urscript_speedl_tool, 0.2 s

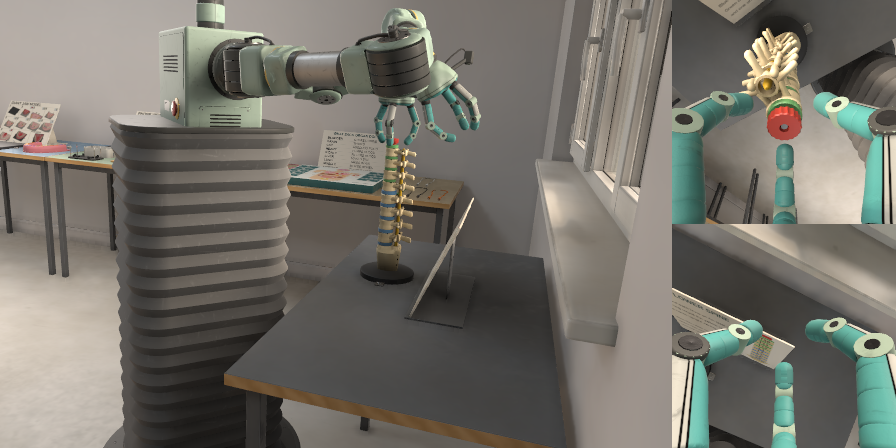R 272 87 1203, 60 80 -1, -29 20 -94, 44, tips 0 -30 146, 26 15 147, -26 15 146. L 159 146 1485, -1 100 0, -32 0 -95, 59, tips 0 37 146, 32 -20 146, -33 -18 146. Base. Camera 523, 1 25 97, 100 -5 0

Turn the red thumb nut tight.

speedl(in_tool([0.000, 0.000, 0.000, 0.00, 0.00, 0.00]), a=5) # right
rq_move(177) # right
set_thumb([0.000, 0.000, 0.000]) # right
set_index([0.000, 0.000, 0.000]) # right
set_middle([0.000, 0.000, 0.000]) # right
speedl(in_tool([0.000, 0.001, -0.006, 0.00, 0.00, 0.00]), a=5) # left
rq_move(148) # left
set_thumb([0.000, 0.000, 0.000]) # left
set_index([0.002, 0.007, -0.001]) # left
set_middle([0.000, 0.000, 0.000]) # left
set_base([0.000, 0.000, 0.00])
